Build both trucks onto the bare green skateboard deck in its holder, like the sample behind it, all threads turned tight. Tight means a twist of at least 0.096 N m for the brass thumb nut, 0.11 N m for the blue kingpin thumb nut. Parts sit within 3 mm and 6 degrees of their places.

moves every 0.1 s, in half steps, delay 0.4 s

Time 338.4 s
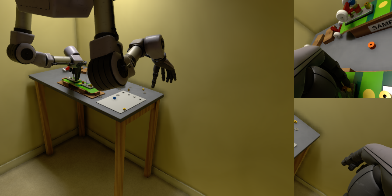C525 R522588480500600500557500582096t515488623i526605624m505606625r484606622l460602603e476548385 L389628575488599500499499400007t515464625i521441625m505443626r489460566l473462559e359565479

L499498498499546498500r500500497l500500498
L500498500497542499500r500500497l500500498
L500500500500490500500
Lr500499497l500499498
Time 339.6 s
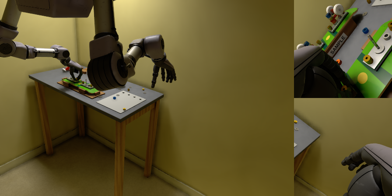C525 R522588480500600500557500582096t515488623i526605624m505606625r484606622l460602603e476548385 L388628574492599510421500438004t515462624i521443625m505444624r488458556l472461552e335560487

L505498502500426500500t500501500i500499500
L503498503500430500500t500501500i500498500m500498500
L501498502500456500500
Lt501501499
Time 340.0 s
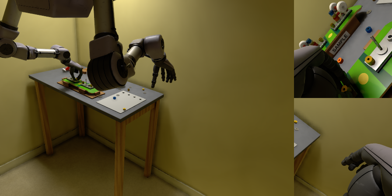C525 R522588480500600500557500582096t515488623i526605624m505606625r484606622l460602603e476548385 L388628574491599509428500430008t515465624i522441625m505442625r488459556l473461552e338560485

hold
hold
Lt499500501i500502500m500502500r500501510l500501507
L500502500t499499501i500504500m500504500
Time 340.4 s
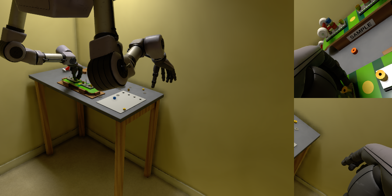C525 R522588480500600500557500582096t515488623i526605624m505606625r484606622l460602603e476548385 L389628575489599504465500406012t515467624i522439625m505440625r488459556l473461553e350563479

Lt500498501i500504500m500504500
Lt500496500i500505500m500502500
Lt500499500i500501500
Lt501494498i500502499m500503499r500500499l500500499
